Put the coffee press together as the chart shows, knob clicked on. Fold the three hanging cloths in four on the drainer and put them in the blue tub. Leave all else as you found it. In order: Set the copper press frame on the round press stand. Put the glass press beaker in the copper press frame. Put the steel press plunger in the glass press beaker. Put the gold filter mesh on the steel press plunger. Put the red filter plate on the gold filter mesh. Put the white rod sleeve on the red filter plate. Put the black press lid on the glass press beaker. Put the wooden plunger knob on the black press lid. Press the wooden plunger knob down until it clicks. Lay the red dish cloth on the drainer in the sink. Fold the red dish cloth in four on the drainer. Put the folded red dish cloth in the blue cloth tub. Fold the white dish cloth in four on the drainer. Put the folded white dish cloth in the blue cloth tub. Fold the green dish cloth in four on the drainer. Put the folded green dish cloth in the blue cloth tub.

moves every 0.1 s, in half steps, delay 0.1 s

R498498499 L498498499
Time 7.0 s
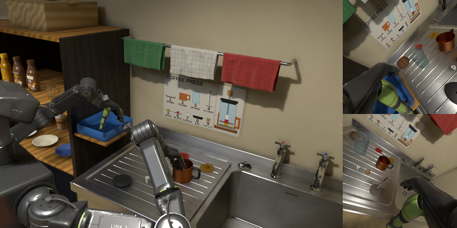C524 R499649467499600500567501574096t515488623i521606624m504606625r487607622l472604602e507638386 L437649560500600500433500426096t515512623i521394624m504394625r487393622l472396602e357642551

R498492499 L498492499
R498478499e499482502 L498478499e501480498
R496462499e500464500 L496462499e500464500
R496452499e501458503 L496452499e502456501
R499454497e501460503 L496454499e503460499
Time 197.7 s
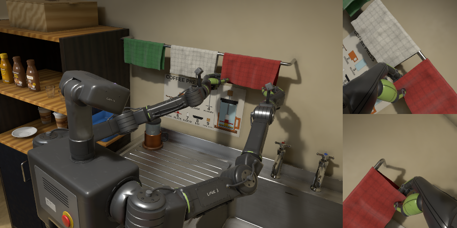C524 R604595547482493598598495518005t515536625i524556626m506557626r490540566l479539560e555633435 L563594572594493534534506406007t515465625i524441625m506443625r490460566l479461560e458628519

Rt500505500i500494499m500494500 Lt500495500i500505500m500505500
Rt500505500i500493499m500494500 Lt499495500i500505500m500505500
Rt500507499m500494499 Lt499495500i500505500m500506500
Lt500493499i500506499m500506499
Rt500508498i498496499 Lt500493499m500504499
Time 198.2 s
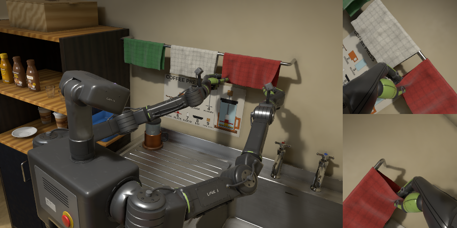C524 R604595547482493598598495518000t515539626i525549625m506550627r490540566l479539560e555633435 L563594572594493534534506406000t516461626i524448626m507449627r490460566l479461560e458628519

Rt501514495i497494498m499493496r500500498l500500498 Lt500490497i499504499m499506497r500500499l500500499
Rt501519493i497492497m499491495r500500497l500500497 Lt500484494i497507497m498509495r500500497l501500497
Rt502519493r500500497 Lt501480493i497509497m498511494
Rm499491495r500500497l501500497 Lr500500497l501499497
Rr500500497 Lt501480493r500500497
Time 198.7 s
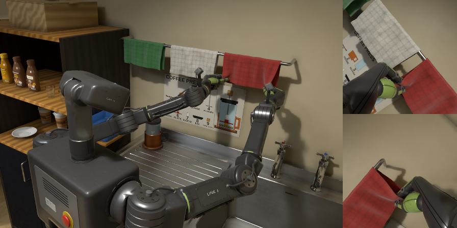C524 R604595547482493598598495518000t515540625i525549625m507549626r490540562l479539556e555633435 L563594572594493534534506406000t516460626i525449626m506450626r490460563l479461557e458628519

Rr500500497l501501498 Lr500500497l500500498
Rr500500497l500500498 Lr500500497l500500498
Rl500500498 Ll500500498
Rr500501497l500500498 Lr500499497l500499498
Rl500501498 Ll500499498
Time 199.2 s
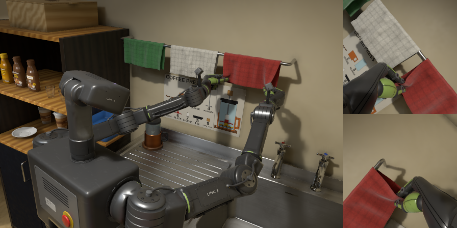C524 R604595547482493598598495518000t515540625i525549625m506549626r490540558l479540553e555633435 L563594572594493534534506406000t516460626i525450626m505450626r490460559l478460553e458628519

R491496495 L492496493r500499498l500499498
R486492486r500501499l500501499 L488494487r500499499
R483488478l500501499 L484490481r500499499l500499499
R480484473r499502499 L482486476r500499499
R479482470 L480484469r500499499
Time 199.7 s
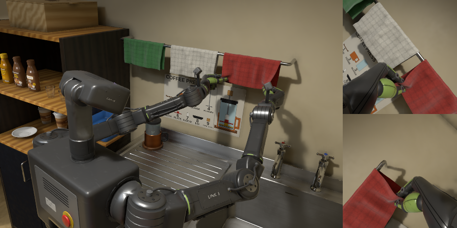C524 R602594543482493598598495517000t515540625i525549625m506549626r490542556l478541551e557636431 L560592568594493534534506406000t516460626i525450626m505450626r490458557l478458551e456629521

R478480468l500501500 L477484465r500499499e493500508
R475480465 L475482465e486500509
R474480462501500498500 L473480464e488500508
R474478462 L474480462
R473476464 L474478462
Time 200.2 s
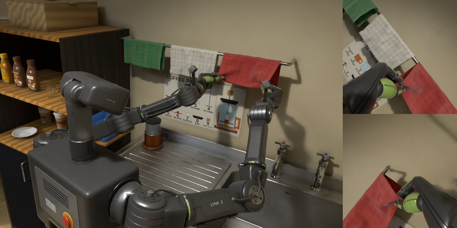C524 R596589534483493598598494517000t515540625i525549625m506549626r490543556l478542551e560640424 L554588558594493534534506406000t516460626i525450626m505450626r490458556l478458551e453630523

R475474465 L475478465
R475476465 L475478465
R475474465 L475476465e497488503
R475474465 L475474465
R473472464 L474472466
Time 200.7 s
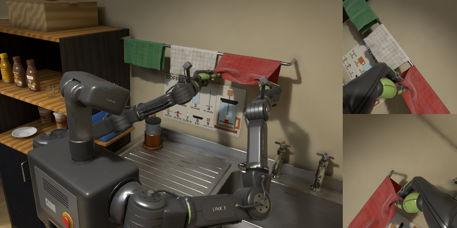C524 R590582524483493598598494517000t515540625i525549625m506549626r490543556l478542551e563640418 L549582548594493534534506406000t516460626i525450626m505451626r490458556l478458551e452628524

R474474466 L474472466
R474472466 L474472466
R474470466 L474472466
R474470466 L474472466
R474472468 L474474466e497480501
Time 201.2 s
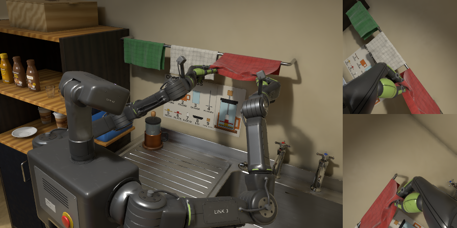C524 R584575514482493598598494517000t515540625i525549625m506549626r490543556l478542551e565638413 L542575539594493534534506406000t516460626i525450626m505451626r490458556l478458551e452625524

R472472468 L473474466e497478501
R469472469 L471474469
R469474469 L469476471
R469474469 L467474470
R466476472 L467474470
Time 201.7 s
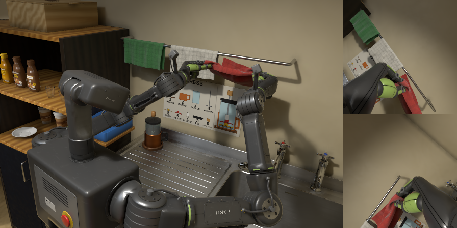C524 R577569506482493598598494517000t515540625i525549625m506549626r490543556l478542551e566635409 L535568530594493534534506406000t516460626i525450626m505451626r490458556l478458551e452620524

R463476473 L466476472
R465478475 L466480476
R468480479e500494504 L468482479e496484500
R471482482 L471484482e493484502
R474486484 L476486484
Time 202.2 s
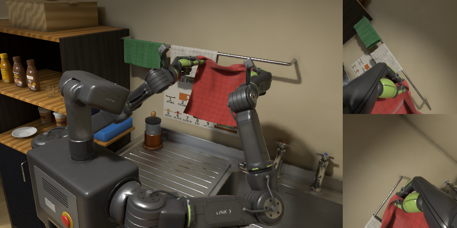C524 R569564499482493598598494517000t515540625i525549625m506549626r490543556l478542551e567633409 L527563524594493534534506406000t516460626i525450626m505451626r490458556l478458551e451617524

R483488489 L483488489
R491494495 L491494495
hold
hold
hold
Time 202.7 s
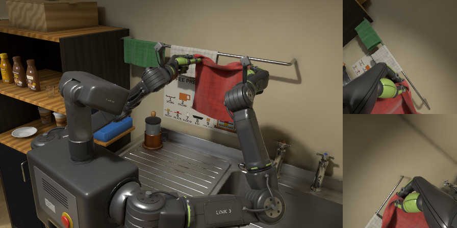C524 R567563498482493598598494517000t515540625i525549625m506549626r490543556l478542551e567632409 L526562522594493534534506406000t516460626i525450626m505451626r490458556l478458551e451615524

hold
hold
hold
R497496501
hold
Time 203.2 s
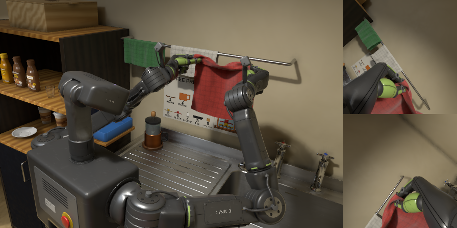C524 R567563498482493598598494517000t515540625i525549625m506549626r490543556l478542551e567632409 L526562522594493534534506406000t516460626i525450626m505451626r490458556l478458551e451615524

hold
R496496499
hold
hold
hold
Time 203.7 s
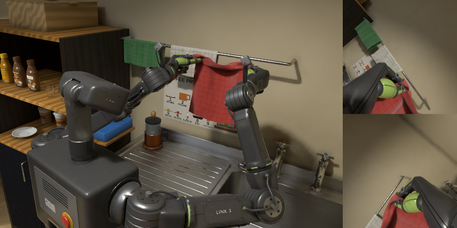C524 R567562498482493598598494517000t515540625i525549625m506549626r490543556l478542551e567632409 L526562522594493534534506406000t516460626i525450626m505451626r490458556l478458551e451615524

hold
hold
hold
hold
hold
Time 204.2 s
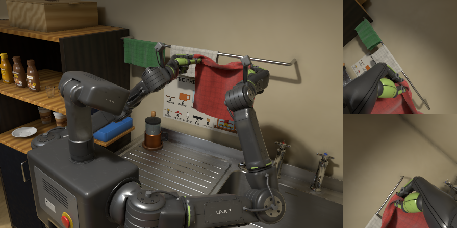C524 R567562498482493598598494517000t515540625i525549625m506549626r490543556l478542551e567632409 L526562522594493534534506406000t516460626i525450626m505451626r490458556l478458551e451615524

hold
hold
hold
hold
hold
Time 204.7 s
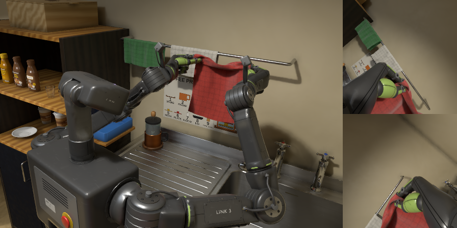C524 R567562498482493598598494517000t515540625i525549625m506549626r490543556l478542551e567632409 L526562522594493534534506406000t516460626i525450626m505451626r490458556l478458551e451615524

hold
hold
hold
hold
hold
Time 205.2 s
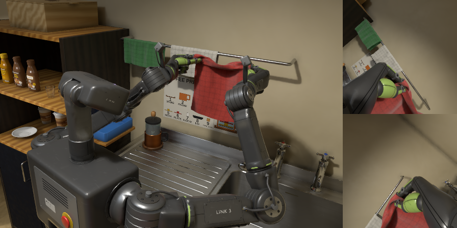C524 R567562498482493598598494517000t515540625i525549625m506549626r490543556l478542551e567632409 L526562522594493534534506406000t516460626i525450626m505451626r490458556l478458551e451615524

hold
hold
hold
hold
hold
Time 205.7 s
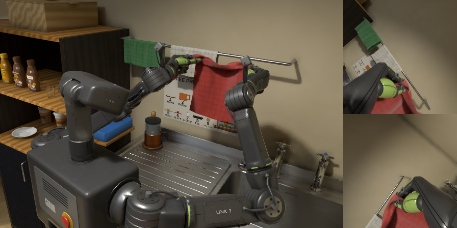C524 R567562498482493598598494517000t515540625i525549625m506549626r490543556l478542551e567632409 L526562522594493534534506406000t516460626i525450626m505451626r490458556l478458551e451615524

hold
hold
hold
hold
R489506502497500503500 L489506502497500501500
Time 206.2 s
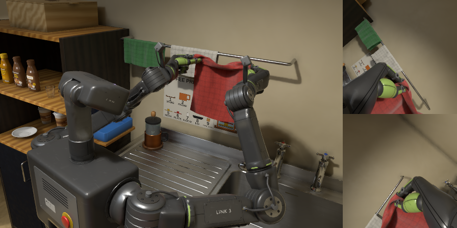C524 R567562498482493598598494517000t515540625i525549625m506549626r490543556l478542551e567632409 L526562522594493534534506406000t516460626i525450626m505451626r490458556l478458551e451615524

R481516504494500504500 L480516503494500504500
R477520504492500503500 L474522505492500505500
R474526505490500505500 L474526507492500505500
R472530506489500506500 L471530508489500506500
R470534505489500506500 L467534507487500506500
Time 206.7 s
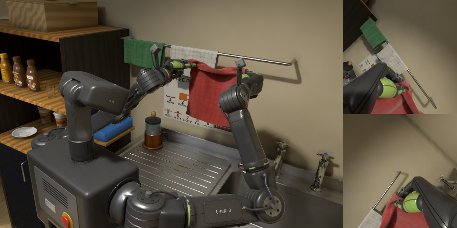C524 R563569499482499598598499518000t515540625i525549625m506549626r490543556l478542551e567632409 L521568523594499534534501406000t516460626i525450626m505451626r490458556l478458551e449618525

R467538507486500508500 L465538508486500508500e482520514
R465540508484500507500 L461540511486500509500e471512519
R460544508484500509500 L459542512486500509500e454494525
R460546510484500509500 L457546511484500509500e432474531
R460546510484500509500 L454548512484498509500e424468530
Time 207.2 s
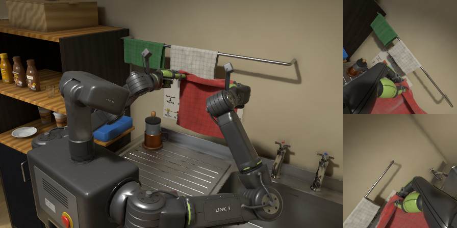C524 R553582501482512598598510516000t515540625i525549625m506549626r490543556l478542551e566633412 L510582526594512533534490407000t516460626i525450626m505451626r490458556l478458551e438620532

R460546508484500509500 L456548513483500511500e429472522
R462548509484500509500 L460548510483500511500e440486517
R465548508484498509500 L460548508483500511500e445496515
R467550507483498511500 L462550509483500511500e450506513
R466552506481500510500 L465550508483500511500e457514511
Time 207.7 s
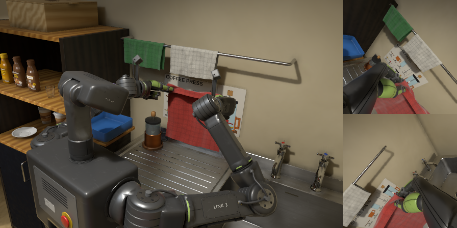C524 R543597504480525595597522515000t515540625i525549625m506549626r490543556l478542551e564635417 L499597529592525531536478409000t516460626i525450626m505451626r490458556l478458551e421616537

R468552505481500510500e498494506 L467552507482500512500e458512509
R471552504481500510500e500490500 L467554507480500512500e458514507
R471554502481500510500e499492504 L469556503480500512500
R471556502481500510500e499490502 L471556504480500512500
R476556501480500512500e499496504 L475556503480500512500
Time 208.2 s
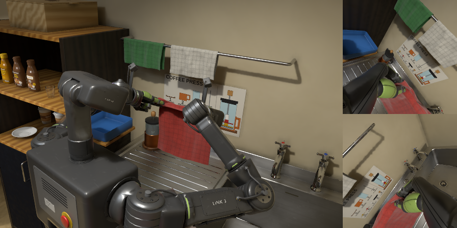C524 R535613505477540589594533509000t515540625i525549625m506548626r490543556l478542551e564633419 L491613531588540525539466414000t516460626i525450626m505451626r490458556l478458551e411622539

R478554502481500510500e499496502 L476554501483500511500e465518501
R478554502483500511500e500494500 L476552501483500511500e459510501
R478546500486500509500e499500504 L476546501484500509500e461510500
R481542499486498508500e495504509 L480544501486500508500
R483540500486498508500e499502504 L482540502488500508500
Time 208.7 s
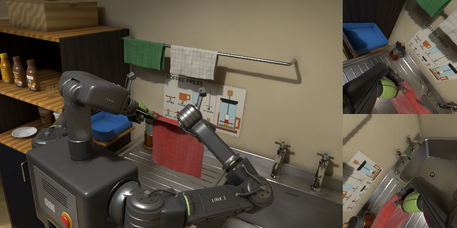C524 R530627506473550583591542504000t515540625i525549625m506548626r490543556l478542551e563632419 L485627531585550518542458420000t516460626i525450626m505451626r490458556l478458551e403625540

R486534499487500506500e499490504 L485534501488500508500
R488530498489500506500e499494502 L487528499489500506500
R490522498492500505500 L487522499492500505500
R492520499494500504500 L490518498494500504500
R494510498 L494510498
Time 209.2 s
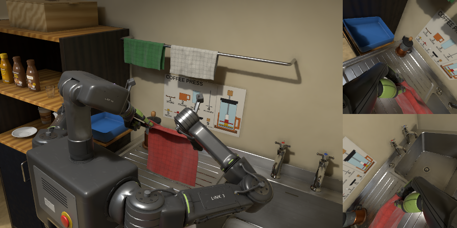C524 R526637506470556577588548500000t515540625i525549625m506548625r490543556l478542551e563633421 L481636532582556513545452424000t516460626i525450626m505451626r490458556l478458551e397630539

hold
hold
hold
hold
R501498496
R504498495 L501496496
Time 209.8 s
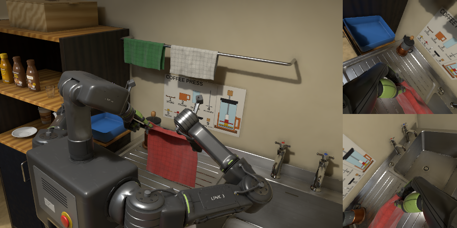C524 R526637506470557577588548500000t515540625i525549625m506548625r490543556l478542551e563633421 L481637532581557513545452425000t516460626i525450626m505451626r490458556l478458551e397630539

hold
hold
hold
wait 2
R502510501497500501500 L501510503497500501500
R505524504495500502500 L502524505497500503500
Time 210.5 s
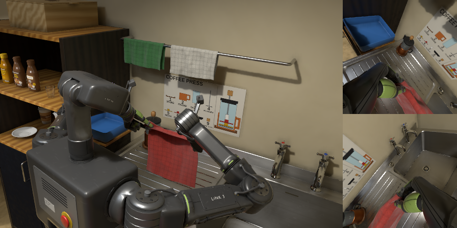C524 R526637506470557577588548500000t515540625i525549625m506548625r490543556l478542551e563633420 L482637532581557513545452425000t516460626i525450626m505451626r490458556l478458551e397631539

R505532508495500502500 L503532508495500502500
R507534509495500502500 L505534510495500502500
R510536513494500504500 L508536514494500504500
R511536515494502504500 L511536517494500504500
R514534520495502502500 L513534522494500504500
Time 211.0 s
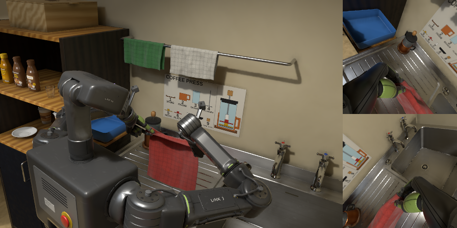C524 R528647510468560573586551497000t515540625i525549625m506548625r490543556l478542551e562638421 L484647535580560509547449427000t516460626i525450626m505451626r490458556l478458551e396636539

R516532525495500502500 L514532525
R517530528496500500500 L515530527497500503500
R518528526496500500500 L517526528497500503500
R518528526495500502500 L517526528497498503500
R518526526495502502500 L517528528497498503500
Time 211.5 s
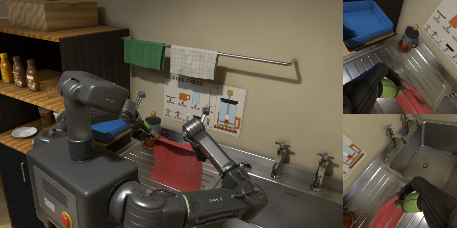C524 R533657517467563570585552494000t515540625i525549625m506548625r490543556l478542551e561641423 L488656543578563507548448429000t516460626i525450626m505451626r490458556l478458551e397640538

R517528528496502500500 L517528528497500503500
R517528528496500500500 L517526528497500503500
R517526528495500502500 L517526528497500503500e511506500
R520526527 L517528528497500503500e511506500
R518528526497502501500 L517528528497498503500e513506501
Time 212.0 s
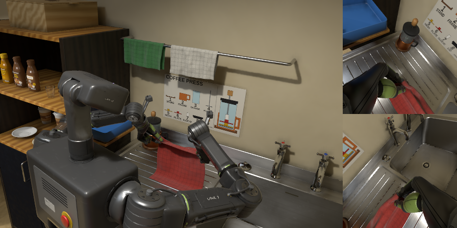C524 R538665526466566567584553491000t515540625i525549625m506548625r490543556l478542551e558643428 L493664551575565504550447432000t516460626i525450626m505451626r490458556l478458551e399643538

R518528526495502502500 L517528528497498503500
R517528528495500502500 L517526528497500503500
R517526528496500500500 L515526527497500503500
R518528526496502500500 L514528529497498503500
R518528526497502501500 L517528528497498503500
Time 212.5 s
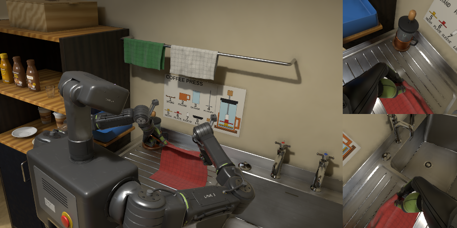C524 R542674534465568564583554488000t515540625i525549625m506548625r490543556l478542551e554644434 L498673560573568502552446434000t516460626i525450626m505451626r490458556l478458551e404645538

R518528526497500503500 L517526528497500503500
R518526526495500502500 L517524528497500503500
R517524524 L514522525497500503500
R514520520497502501500 L513520522
R511518517497502501500 L511518517499498502500
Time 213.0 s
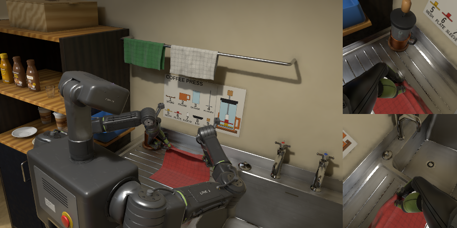C524 R547682542464570562582555485000t515540625i525549625m506548625r490543556l478542551e549645441 L502681568571570499554445436000t516460626i525450626m505451626r490458556l478458551e409647537

R510514513498500499500 L508514514497498501500
R507506505498500499500 L504506506
hold
L499496497502500501500
hold
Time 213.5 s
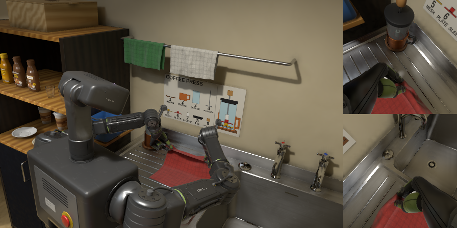C524 R549684545464571560582555484000t515540625i525549625m506548625r490543556l478542551e547645443 L504684571571570499554444437000t516460626i525450626m505451626r490458556l478458551e411648537

hold
hold
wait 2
R492498482 L489498483499500502500
R483498467497500501500 L483498467
R479500460496500500500 L478498462499498504500e480498501
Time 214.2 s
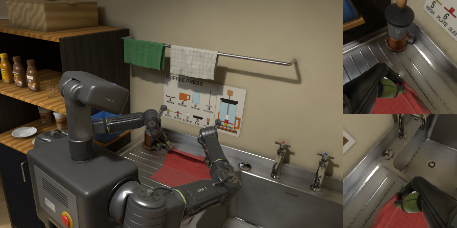C524 R547685543464571560582555484000t515540625i525549625m506548625r490543556l478542551e548645441 L503684569570571499555445437000t516460626i525450626m505451626r490458556l478458551e410648537

R479502460 L478500462497498503500
R481504460496502500500 L478504462497500503500
R480508462 L480508462497500503500
R480512462497500501500 L480512464499500504500
R480514462497500501500 L480516464499500504500
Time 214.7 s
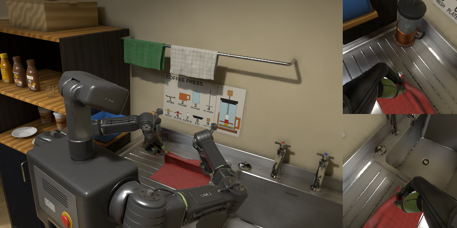C524 R542686534465573559582555481000t515540625i525549625m506548625r490543556l478542551e552647436 L498685560569573498557445439000t516460626i525450626m505451626r490458556l478458551e406649537

R482516463496500500500 L481516465
R483518466496500500500e504518484 L481518467497500501500
R483522467e502522484 L481522467497500503500
R484522468497500501500 L482522469499500504500
R484524468496500500500 L484524470499500504500
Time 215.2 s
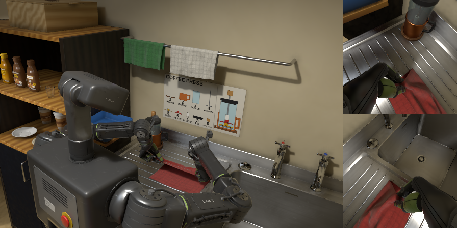C524 R537692524464574556581555480000t515540625i525549625m506548625r490543556l478542551e554653429 L492692550567574497558445440000t516460626i525450626m505451626r490458556l478458551e401652535

R486526471496502500500 L486524471
R486528471496502500500 L485526473497498503500
R487528473496500500500 L486528475497498503500
R490528477 L487528478499500504500e494506498
R492524482497500501500 L490524481499500504500
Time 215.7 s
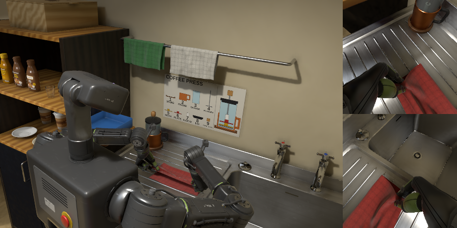C524 R533700517464576554581554477000t515540625i525549625m506548625r490543556l478542551e555657425 L488700543565576496560446442000t516460626i525450626m505451626r490458556l478458551e398655534

R494512487 L494510489
L498502495
hold
hold
hold
R498498489 L495496492
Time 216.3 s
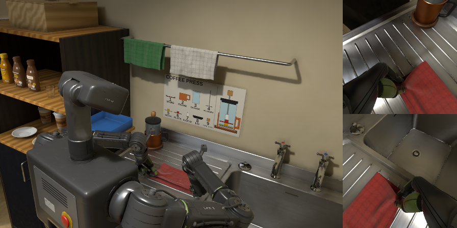C524 R532703515464577553581554476000t515540625i525549625m506548625r490543556l478542551e555658424 L487703541564577496561446442000t516460626i525450626m505451626r490458556l478458551e398656534

R496498483 L491496486
R497498486 L492498488
L496498494
hold
hold
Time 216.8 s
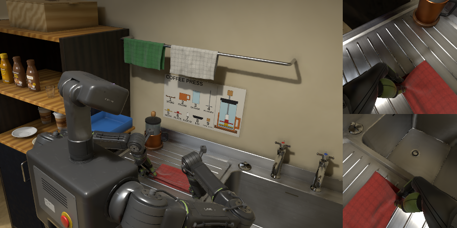C524 R531703513464577553581554477000t515540625i525549625m506548625r490543556l478542551e555658423 L486702539564577496561446442000t516460626i525450626m505451626r490458556l478458551e397656534

R501496498t501516494i497494498m500495497r500500501l500499501 L498496499t501483494i497506497m500506496r499500501
R501494496t500504497i500506501m500504499r501498503l501498503 Lt500495497i499496500m501496498r500500503l501502503
R503492497t500492499i500513501m500515500r500499505l501498506 L498494499t500508499i499494499m501486500r500502508l501502506
Rt499488499i500513500m500517500r500499505l501498507 L496494500t499513499i500485501m500484500r500501505l501502507
R503494497t500488500i500514500m500514501 L496492500t499514500i500486500m500487501
R502494494t500493500i499508499m500506500r500500502 Lt500507500i500491500m500494500r500500502
